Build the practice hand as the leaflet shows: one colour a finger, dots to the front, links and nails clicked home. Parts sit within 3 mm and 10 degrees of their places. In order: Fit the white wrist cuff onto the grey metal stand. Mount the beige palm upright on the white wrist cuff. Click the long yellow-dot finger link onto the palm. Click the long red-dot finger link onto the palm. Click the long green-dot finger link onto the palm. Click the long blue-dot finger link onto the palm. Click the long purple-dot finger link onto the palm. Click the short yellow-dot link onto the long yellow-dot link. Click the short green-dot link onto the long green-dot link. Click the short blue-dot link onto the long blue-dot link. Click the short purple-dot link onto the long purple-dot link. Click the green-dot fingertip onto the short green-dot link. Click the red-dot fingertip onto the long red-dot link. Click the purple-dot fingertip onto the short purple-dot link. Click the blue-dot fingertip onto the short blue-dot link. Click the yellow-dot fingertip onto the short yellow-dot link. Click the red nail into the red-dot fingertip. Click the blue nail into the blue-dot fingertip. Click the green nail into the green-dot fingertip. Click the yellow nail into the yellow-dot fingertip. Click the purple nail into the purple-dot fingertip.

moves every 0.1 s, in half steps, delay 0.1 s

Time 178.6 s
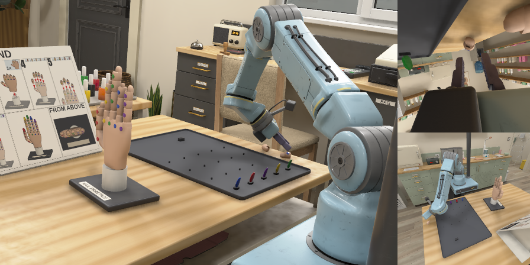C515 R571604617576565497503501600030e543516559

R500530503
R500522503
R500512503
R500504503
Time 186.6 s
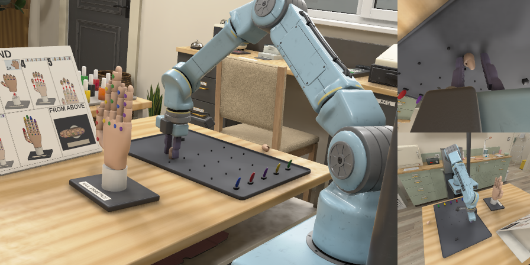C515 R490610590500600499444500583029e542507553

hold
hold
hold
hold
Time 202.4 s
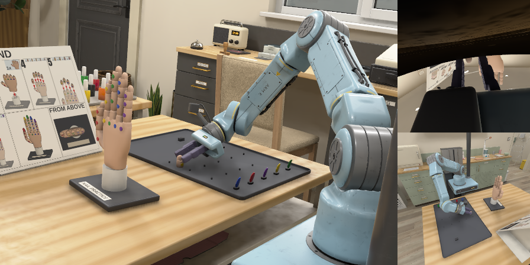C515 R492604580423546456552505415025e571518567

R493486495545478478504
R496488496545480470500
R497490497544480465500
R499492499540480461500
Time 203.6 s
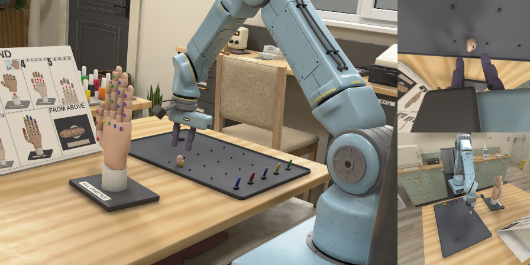C515 R491599579494600496590504458029e531493532

R500516500502500496500
hold
R499504499
hold
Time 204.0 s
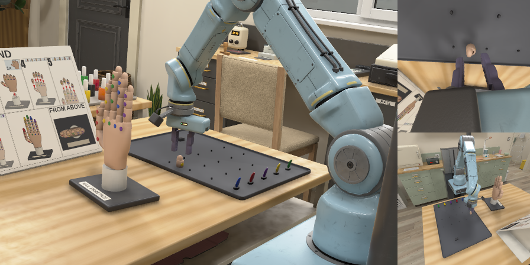C515 R491601579499600499591500459029e527495531

hold
R501518499500504500500
R504536499500506500500
R504540499
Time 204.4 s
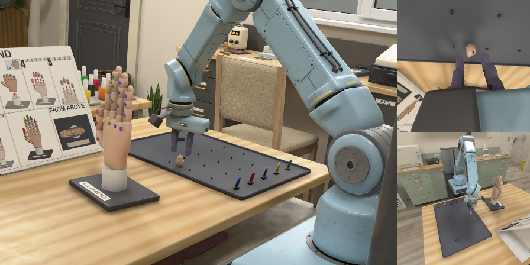C515 R491603579499600499590500457029e526495531

R504530499e498514515
R503516497e502506509
R504506499e503502503
Re501500499
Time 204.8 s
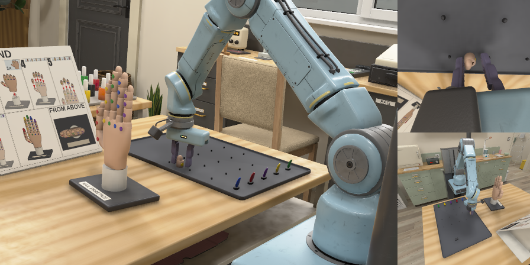C515 R492610578499600499590500456029e525498534

hold
hold
R500500500500500500471
hold
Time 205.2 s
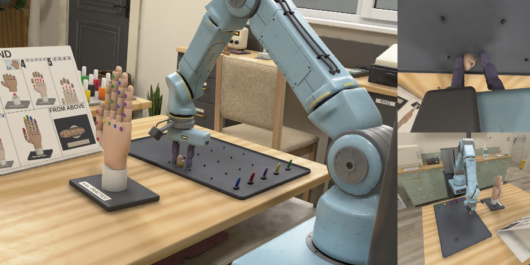C515 R492610578499600499590500456029e525498534

hold
hold
hold
hold
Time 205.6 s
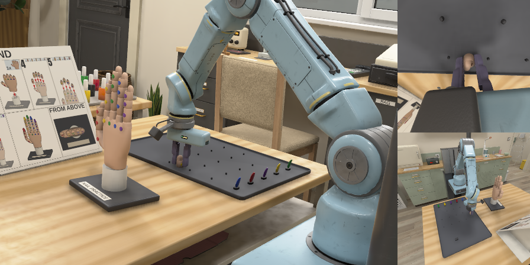C515 R492610578499600499590500456018e525498534

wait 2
R500488500
R500474497500502500500
R496456493500506500500
R489440488500514500500
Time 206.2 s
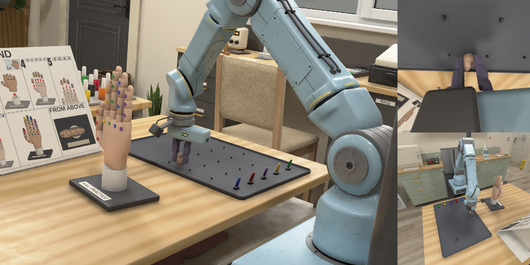C515 R492607578499600499590501456018e526497533

R476424473500530500500
R462414456499546499500
R453406445499556499500
R450402442500562500500
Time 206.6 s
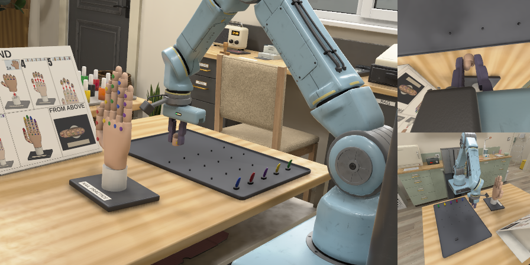C515 R488591572499600499578500437018e526489522

R450402442500564500500
R448402439500564500500
R446404441500562500500
R446404441500564500500
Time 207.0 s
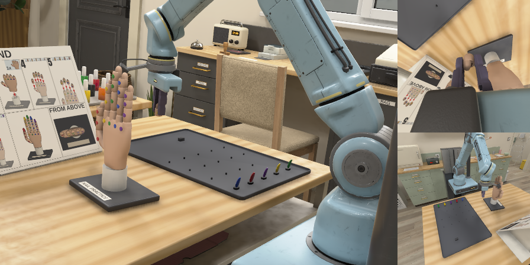C515 R477570560499600500541500409018e525482506

R448408439500564500500
R446406438500564500500e499488457
R446406438500562500500
R446414441500560500500
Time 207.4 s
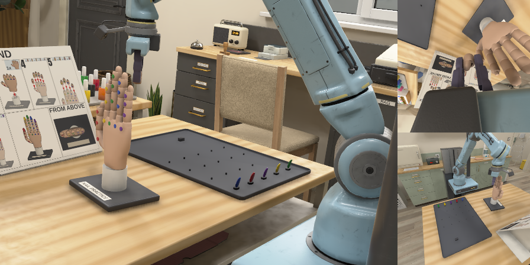C515 R465549546500600500495500400018e525478494

R454446447500546500500
R465484462500528500500
R483520481500514500500
R495540494
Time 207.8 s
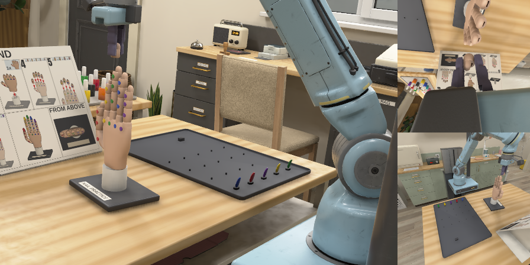C515 R456537535500600500461500408018e522479488

R500534500
R500520500
hold
hold
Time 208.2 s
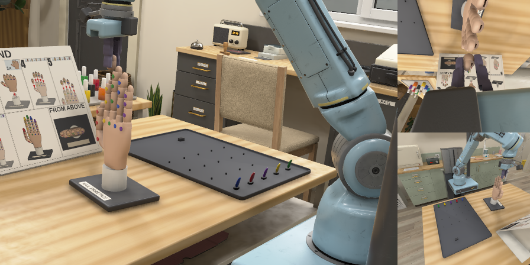C515 R455544534500600500459500409018e521480487

hold
R499510501
R499520501
R500524500
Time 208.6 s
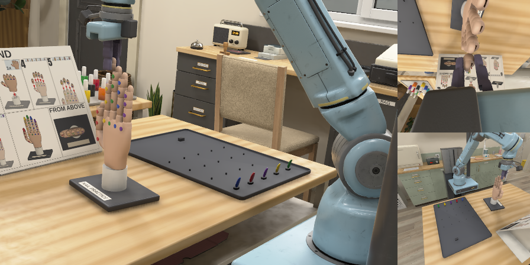C515 R455545534500600500460500409018e520480487

R500520500499498501500
R500516500499494501500
R501512501500492500500
R501506501
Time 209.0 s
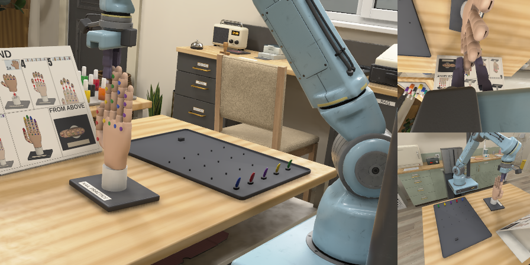C515 R455549534499600499462499407018e520481487

R500504503
R499506501499508499500
R499506499500516500500
R500506497501514499500
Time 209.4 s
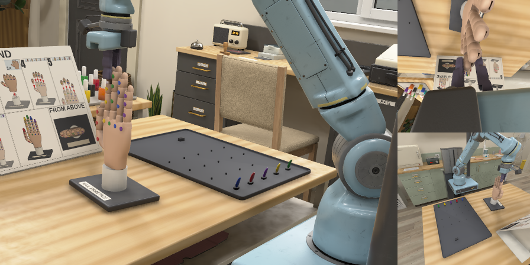C515 R455549534499600499460499408018e519481488

R500506497501504499500
R500508500500496500500
R500508500500492500500
hold
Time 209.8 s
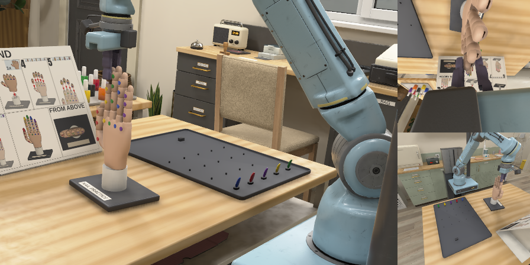C515 R455550534499600500458499409018e519481487

R500506500
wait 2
R500512500
R500516500
R500520500
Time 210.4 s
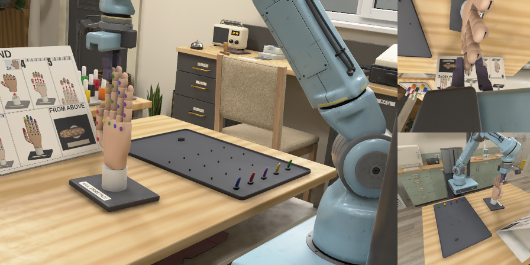C515 R455550534499600500460499409018e519481487

R500520500
R500518500
hold
hold
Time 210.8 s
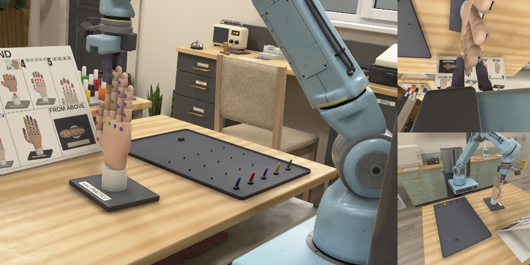C515 R455551534499600500460499409018e519481487

R500508500
R500502500499500499510
R500500500499500499507
hold
hold
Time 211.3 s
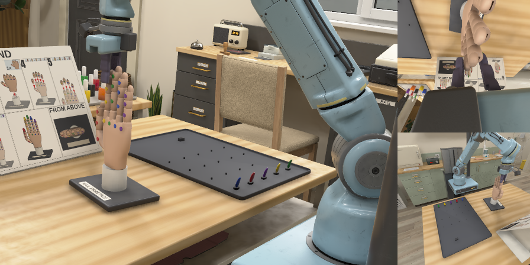C515 R455551534499600499459499409025e519481487

hold
R500500503
R503500506
hold
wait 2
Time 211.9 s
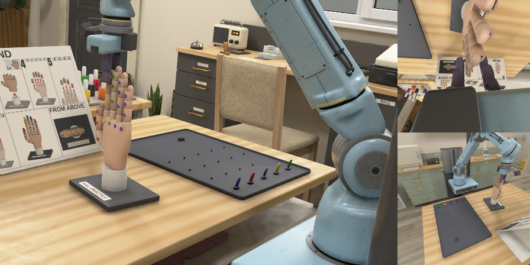C515 R455551535499600499460499409025e519481488

R499484501
R500466500
R500442500
R504428502500498500500
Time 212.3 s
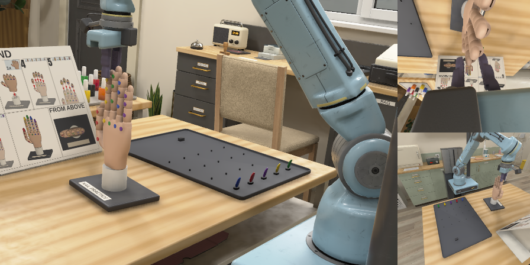C515 R455547535499600499460499409025e520481488

R522436507501494499500
R546462512503486497500
R573514520503472497500
R592558527504460496490
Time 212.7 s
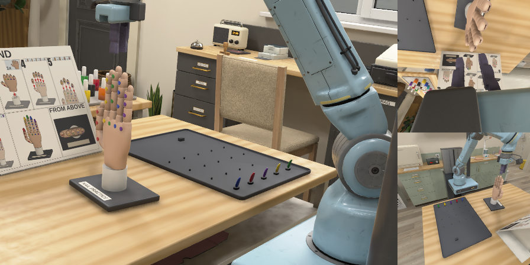C515 R460535537500600500465500407025e525477488

R598580527505454493500
R599584526505452490500
R598582527503452492500
R598582527503452492500
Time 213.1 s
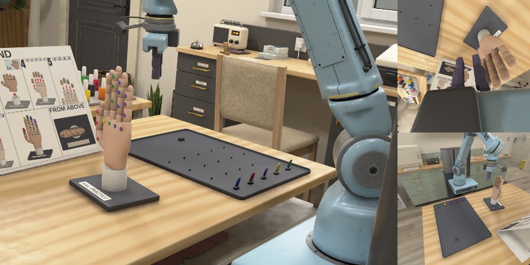C515 R481550543504600504497504400015e536472489

R596584526503452492500
R594584526503454492500
R595584527502454490500
R595584527501454489500
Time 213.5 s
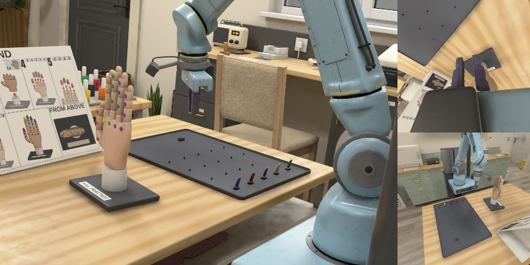C515 R502569549507599509533506406015e540470493

R595582527501454489500
R596582526501454489500
R589578524502458490500
R580568522502466490500
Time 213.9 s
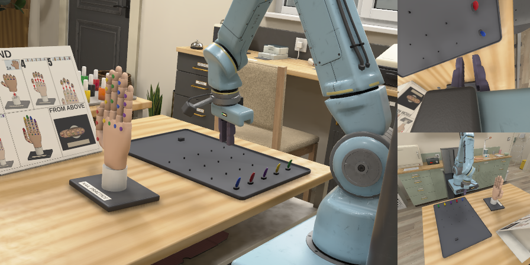C515 R522587555511599513564503423015e540473502

R560552516500480494500
R543540512500490497500
R528524507
R515512505
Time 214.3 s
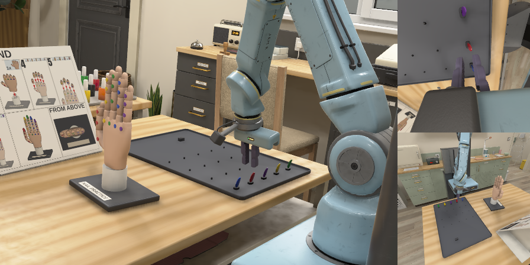C515 R536599558513598515576500436015e539477513

R507506502
hold
hold
hold
